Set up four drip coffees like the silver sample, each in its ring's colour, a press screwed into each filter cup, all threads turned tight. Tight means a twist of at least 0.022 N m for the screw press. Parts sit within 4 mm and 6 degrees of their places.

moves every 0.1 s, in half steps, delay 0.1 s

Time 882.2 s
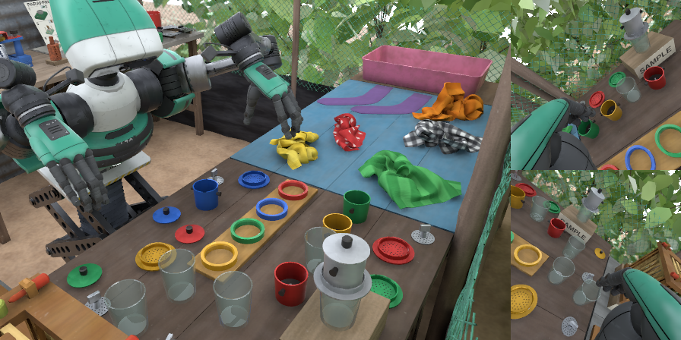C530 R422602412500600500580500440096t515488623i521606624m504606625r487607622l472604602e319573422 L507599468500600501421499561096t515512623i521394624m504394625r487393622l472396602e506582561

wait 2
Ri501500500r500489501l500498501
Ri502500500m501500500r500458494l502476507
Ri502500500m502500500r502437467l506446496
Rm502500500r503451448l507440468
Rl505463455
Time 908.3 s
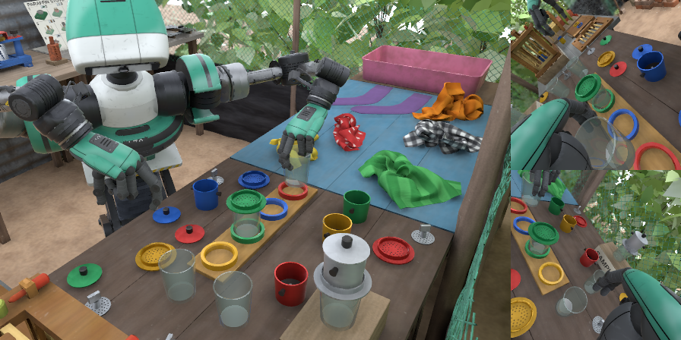C530 R443604407500600500600500491081t515499625i524595626m506596626r490540566l479539559e341572432 L525625481501600500571500571060t515492624i524417625m506418625r490457556l478458551e531597573

L492536550501512502500
L498528526
hold
hold
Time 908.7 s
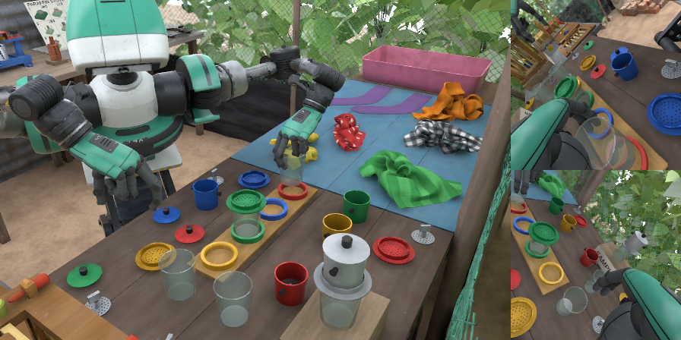C530 R443604407500600500600500491081t515499625i524595626m506596626r490540566l479539559e341572432 L524631490500600500576500566060t515492624i524417625m506418625r490457556l478458551e525595583

hold
L506514501
L510528501498502501500
L509532499
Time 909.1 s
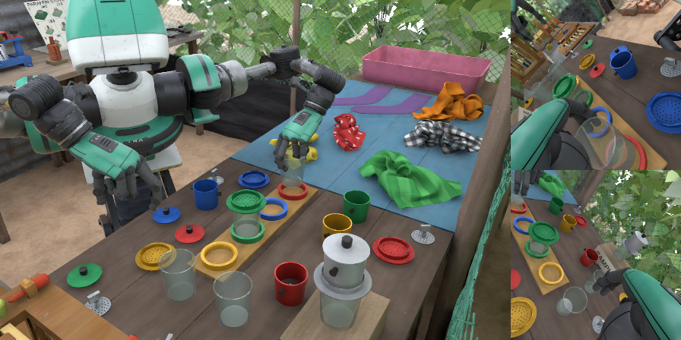C530 R443604407500600500600500491081t515499625i524595626m506596626r490540566l479539559e341572432 L524634490500600500576500565060t515492624i524417625m506418625r490457556l478458551e525595583

L504528499t502487500i499507500
L500522500
L498516501t501490500i499505500m500504499
L498510501t500497500i500502500m500502500
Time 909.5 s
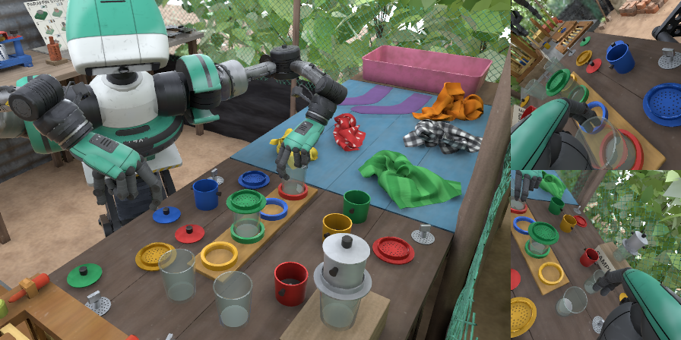C530 R443604407500600500600500491081t515499625i524595626m506596626r490540566l479539559e341572432 L525640490499600500576501565060t516492625i523417625m506418625r490457556l478458551e524595583

Lt499501500i501500500m500499500
L500502500t499501500i500499500
Lt499501500i500498500m500498500
Lt500502500i500497500m500497500
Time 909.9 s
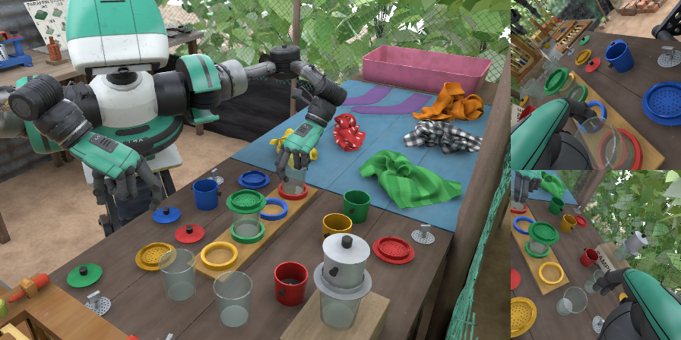C530 R443604407500600500600500491081t515499625i524595626m506596626r490540566l479539559e341572432 L525641490499600500576501565063t515494624i524416625m506417625r490457556l478458551e524595583

Lt500505500i500494500m500492500r500501501l500501501
Lt500508500i500490500m500489500r500501502l500500503
Lt500506500r500502506l500501503
Lt500502500r500501504l501502506
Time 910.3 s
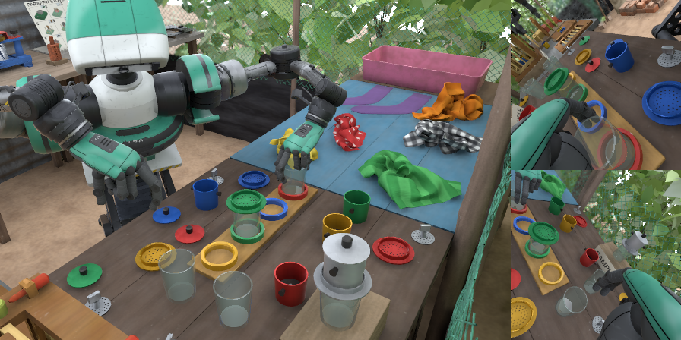C530 R443604407500600500600500491081t515499625i524595626m506596626r490540566l479539559e341572432 L525641490499600500576501565079t515501625i524407626m506407625r490458557l478459553e524595583

L500488500r500501507
L498466501r500501505l500500503
L507450493500492500500t500501500m500499500r500501503l500500502
L528454470501476502500r500500501
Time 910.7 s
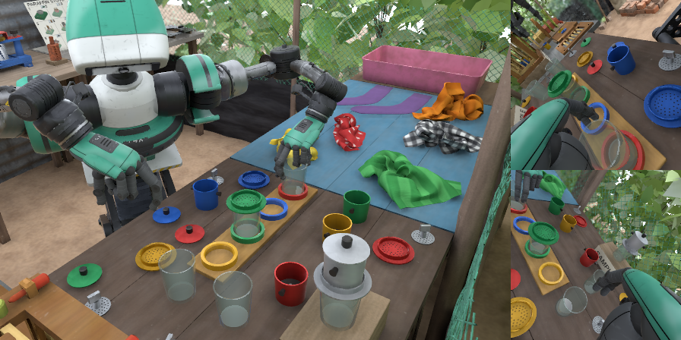C530 R443604407500600500600500491081t515499625i524595626m506596626r490540566l479539559e341572432 L525636490500600499576501565082t515502625i524405625m506405625r490460565l478461558e524595583

L547470448501462502500r500500501
L560492432500454500500
L566508426500452500500
L568514424499454498500
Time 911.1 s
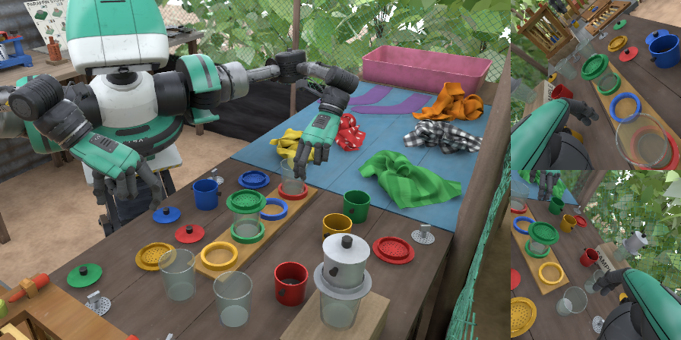C530 R443604407500600500600500491081t515499625i524595626m506596626r490540566l479539559e341572432 L536631478499600500554501584083t514503624i524405625m506404625r490460566l478461559e528596577

L568516424499454498500
L568516424499452498500
L568516424499452498500
L568516424501454497500e516514437
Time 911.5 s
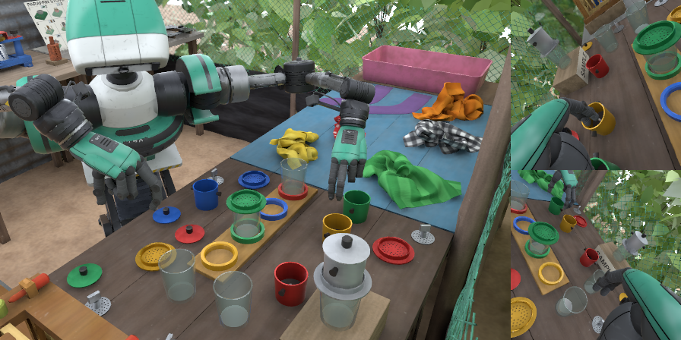C530 R443604407500600500600500491081t515499625i524595626m506596626r490540566l479539559e341572432 L551635462498600500522500597083t514503624i524405625m506404625r490460566l478461559e534600565

L568518424501454497500
L569516423499452498500
L568522424499452498500
L566526426498452497500
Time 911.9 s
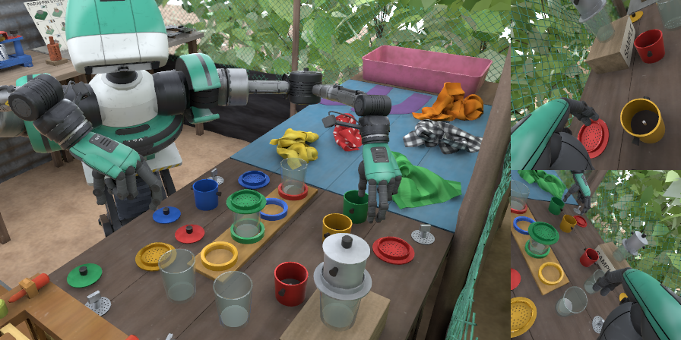C530 R443604407500600500600500491081t515499625i524595626m506596626r490540566l479539559e341571432 L565639446498600501488499599083t514503624i524405625m506404625r490460566l478461559e537604550

L559532433499456496500
L543540453501464497500
L525538472501474497500
L511522488499486498500
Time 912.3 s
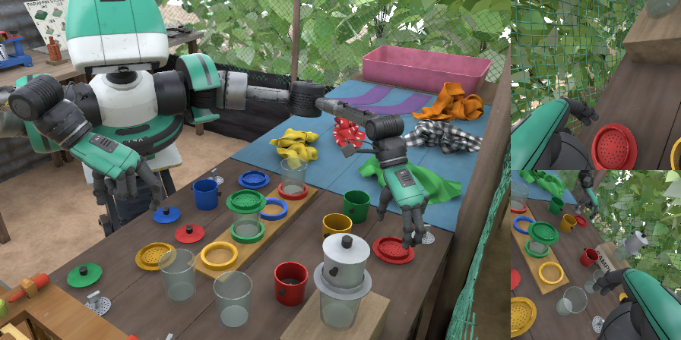C530 R443604406500600500600500491081t515499625i524595626m506596626r490540566l479539559e341571432 L576646434499600501460499592083t514503624i524405625m506404625r490460566l478461559e537607534

hold
hold
hold
L500514500501500497500
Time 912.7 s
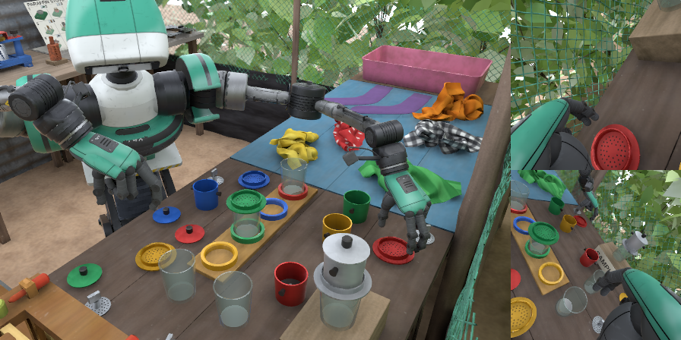C530 R443604407500600500600500491081t515499625i524595626m506596626r490540566l479539559e341571432 L577648433499600500456499590083t514503624i524405625m506404625r490460566l478461559e536608533

L502526499t501498500i500501500m500501500e501500504
L502532499499500498500t501496500i500502500m500502500
L502528499t500499500
L500524500t500495500i500507500m500507500
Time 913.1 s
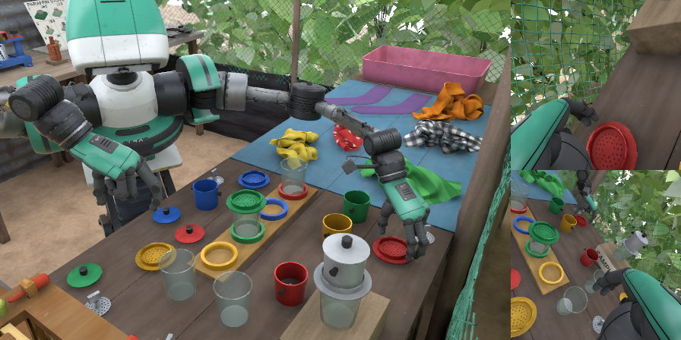C530 R443604407500600500600500491081t515499625i524595626m506596626r490540566l479539559e341572432 L578653433501600500456500590079t515500625i524406625m506406625r490460566l478461559e536608533

L498514501t500490500i500512500m500512500
L498506501t500489500i500512500m500512500
Lt500498500i500505500m501500500
Lt500497500i500501500m500501500
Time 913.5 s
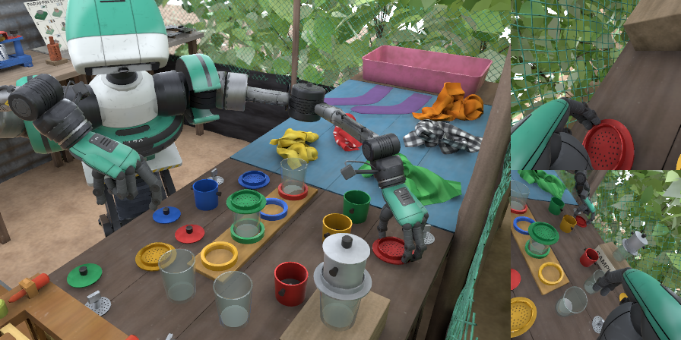C530 R443604407500600500600500491081t515499625i524595626m506596626r490540566l479539559e341572432 L577656433501600500456501590069t515497624i524415625m506412625r490460566l478461559e536609534

Lt501492501i500503500m500503500r500500498l501500499
L500498500t501486500i499506500m500506499r500500497l501500497
L500476500500506500500t501486500m500507499
L498448501500514500500r500500497l501500497
L489418512502524499500t501486500r500500497
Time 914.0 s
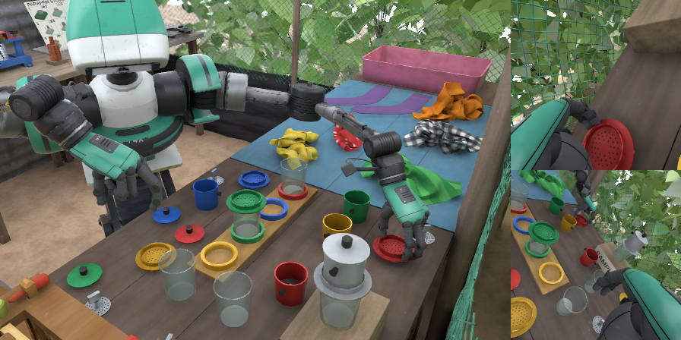C530 R443604406500600500600500491081t515499625i524595626m506596626r490540566l479539559e341572432 L577653433501600500459501591068t515496624i524414626m506412625r490460563l479461557e536609533

L478404524500530500500l500500498
L461414542500534500500r500500497l500500498
L449434560501536502500
L437454572501536502500r499500497l500499498
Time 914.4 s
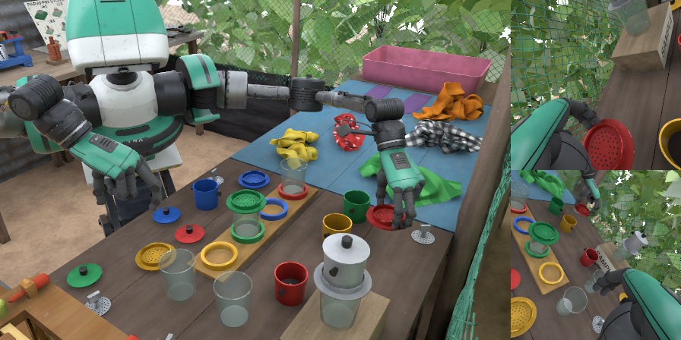C530 R443604407500600500600500491081t515499625i524595626m506596626r490540566l479539559e341572432 L571635439501600500481501598068t515496624i524414626m506412625r491460560l479461554e537605538

L432470578501536502500
L428482581503536501500
L427488582503536501500r500499499l500499499
L427490582501536502500
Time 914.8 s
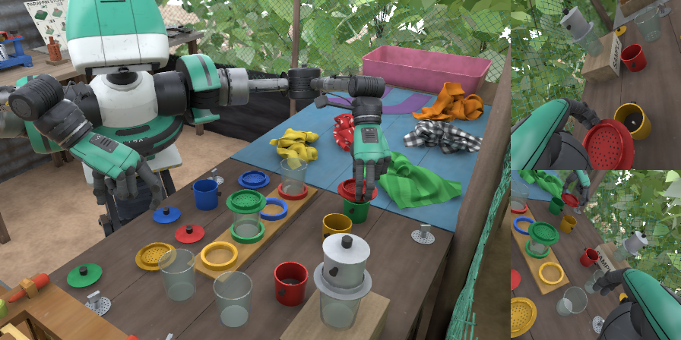C530 R443604407500600500600500491081t515499625i524595626m506596626r490540566l479539559e341572432 L557629455501600500507500600068t515496625i524414626m506412625r490460558l478460552e536602554

L427490582501534502500
L427490582502534503500r500499499l500499499
L427490582502536503500
L428490581502536503500e470490563
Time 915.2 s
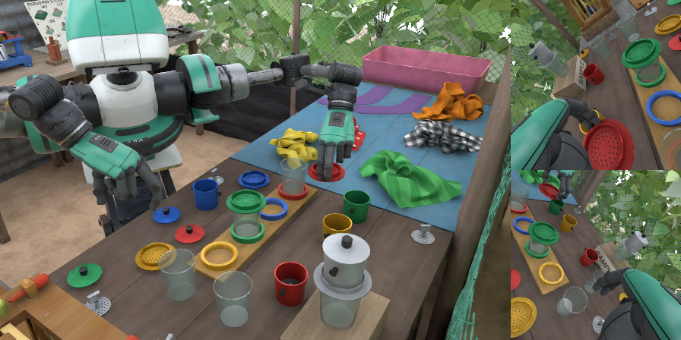C530 R443604407500600500600500491081t515499625i524595626m506596626r490540566l479539559e341572432 L541626472501600500532500595068t515496624i524414626m506412625r490459557l478458551e531598571

L430492579503534501500r500498499e466494561
L440492568501530502500
L451496553502524503500
L474496529502514503500
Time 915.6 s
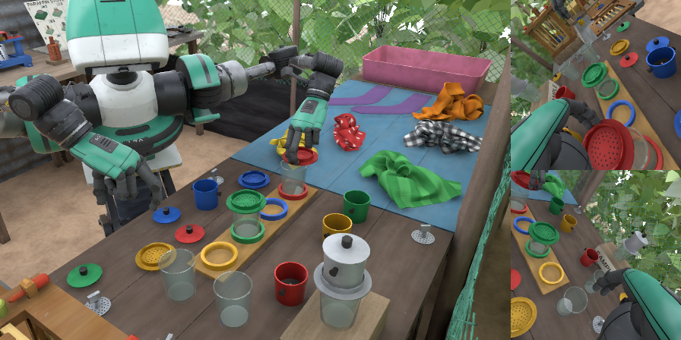C530 R443604407500600500600500491081t515499625i524595626m506596626r490540566l479539559e341572432 L527624487501600500553500584068t515496624i524414626m506412625r490457556l478458551e524595584

hold
hold
hold
L498512501
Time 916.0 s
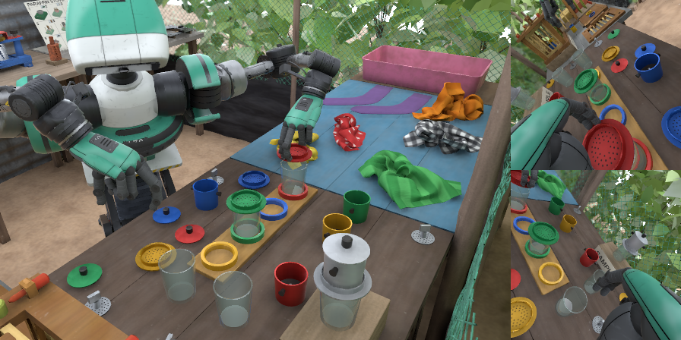C530 R443604407500600500600500491081t515499625i524595626m506596626r490540566l479539559e341572432 L525624490500600500557500582068t515496624i524414626m506412625r490457556l478458551e522595586

L498524501
L500528500
L500526500
L500520500
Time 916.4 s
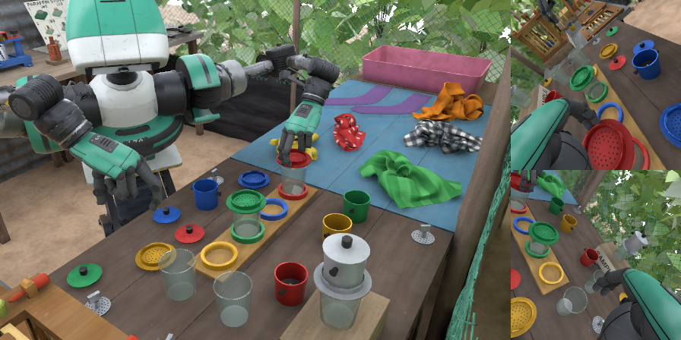C530 R443604407500600500600500491081t515499625i524595626m506596626r490540566l479539559e341572432 L525629490500600501557500582068t515496624i524414626m506412625r490457556l478458551e522595587

L500514500497500499500m500507499
L500508500t501491500i500503500m500504499r500501502l500501501
L498504501t500498500i500496500m500498500r500502506l501502505
Lt500504500i500492500m500495500r500501506l500501506
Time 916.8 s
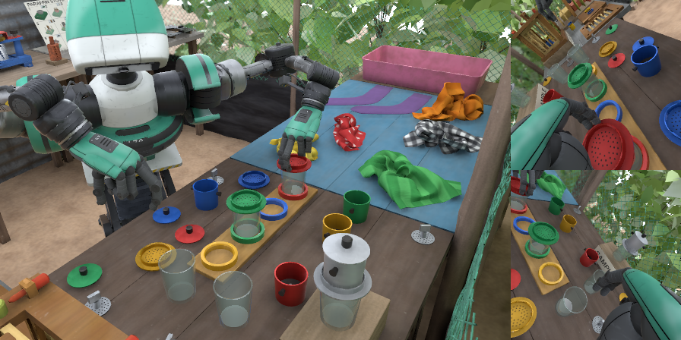C530 R443604407500600500600500491081t515499625i524595626m506596626r490540566l479539559e341572432 L525631490500600499557501582068t515496624i524414626m506411625r490458557l478459551e521594588

L500498500t500505500i500492500m500495500r500502507l501502507
Lt500506500i500493500m500496500r500501505
Lt501504500i500497500r500501503
Lt500501500i500500499r500500502l500500501
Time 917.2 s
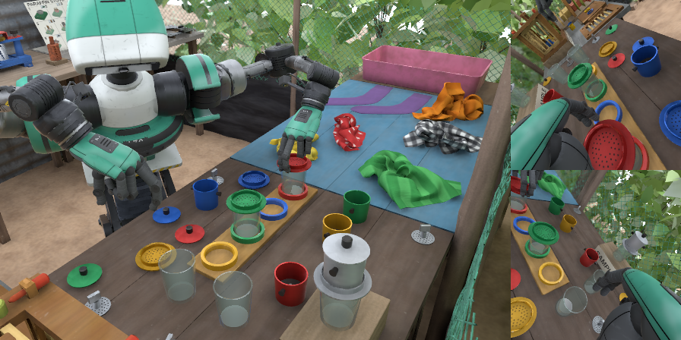C530 R443604407500600500600500491081t515499625i524595626m506596626r490540566l479539559e341572432 L525631490500600500557500582081t515501624i524405626m506406625r490460565l479461559e521594588

Lt500499500i500501500
Li500501500
L500496500t500500499i500499500m500499500
L503478498500504500500t500501500
L512462492500508500500t500501500
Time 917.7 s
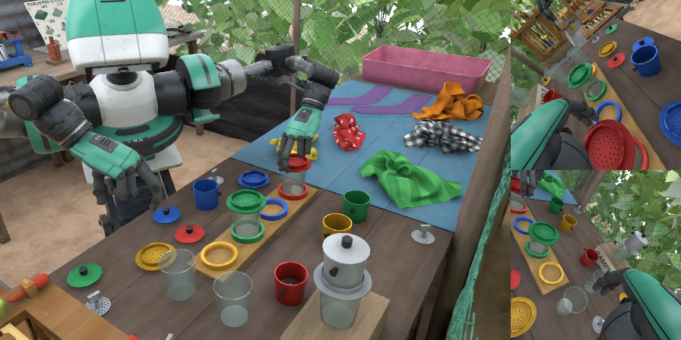C530 R443604407500600500600500491081t515499625i524595626m506596626r490540566l479539559e341572432 L525631490500600500557500582081t515501624i524405625m506405625r490460566l479461560e521594588

L538474478500520500500
L565494460500532500500
L579510448501536502500
L577516447502536499500
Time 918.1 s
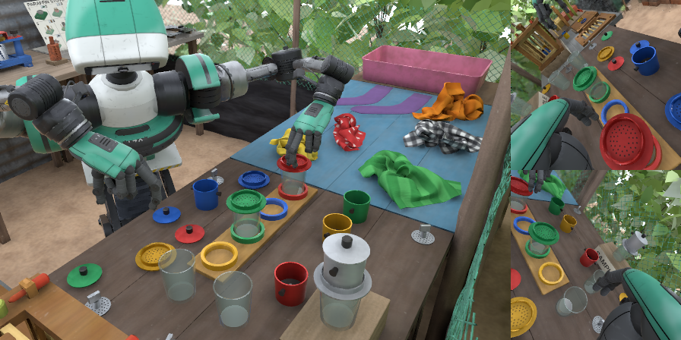C530 R443603407500600500600500491081t515499625i524595626m506596626r490540566l479539559e341571432 L533626485500600499568501573082t515502624i524404625m506405625r490460566l479461560e528596578

L577518449501536497500
L578520451499536498500
L578526451500536500500e517514384
L572534453502536499500
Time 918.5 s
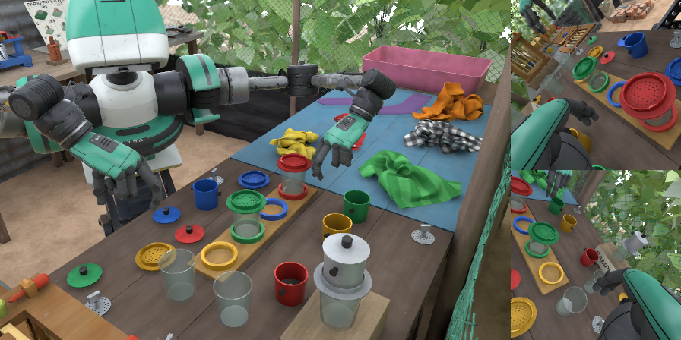C530 R443604407500600500600500491081t515499625i524595626m506596626r490540566l479539559e341571432 L550630474499600500585501553082t515502624i524404625m506405625r490460566l479461560e536602555

L551540464501530497500
L532542479501524497500
L516526492
L505508497501504497500
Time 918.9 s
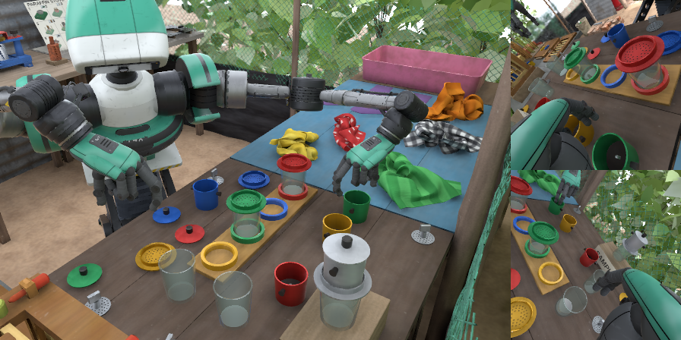C530 R443604406500600500600500491081t515499625i524595626m506596626r490540566l479539559e341571432 L561639467499600500595501532082t515502624i524404625m506405625r490460566l479461560e537604535

hold
hold
L497514499499500498500
L494528499t500499500i500501500
